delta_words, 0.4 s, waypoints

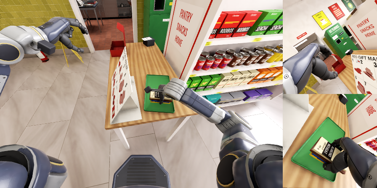R 118 469 356, 0 100 0, 5 0 100, 49, tips 15 16 124, 21 81 125, 4 80 125, -13 81 122, -28 80 109. L -255 164 438, 24 71 67, -24 71 -66, 62, tips 15 -8 124, 24 -85 125, 6 -85 125, -10 -41 66, -21 -39 60. Base. Head 0 50. Camera 1347, 0 77 64, 100 0 0

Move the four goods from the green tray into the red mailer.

R right 1 away 1 close 15t501525494i500484498m500492499r500498500l500500500 L right 0 open 1t500500500i500500500m500500500r500500500l500500500 B500500500 E499500
